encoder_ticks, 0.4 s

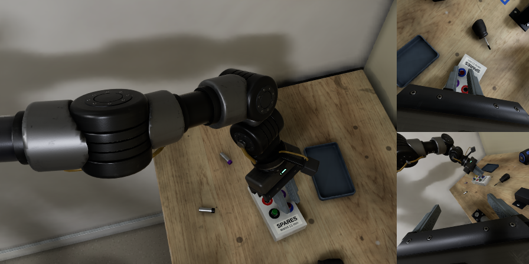R joints 35 49 -35 120 -45 5 -95, 493 -129 218, 28 91 -30, 85 -38 -35, 110. L joints 89 -13 126 46 65 -5 -7, 715 160 61, 25 -41 -88, -86 -52 0, 21. Torso joints 797. Camera 536 -90 855, 4 50 -87, 97 -21 -8
2446,2607,1654,3413,1532,2102,966,110,3056,1902,3484,2567,2791,1990,1963,21,797

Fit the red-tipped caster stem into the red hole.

2446,2607,1654,3413,1532,2102,966,110,3038,1911,3488,2543,2778,1992,1970,21,797
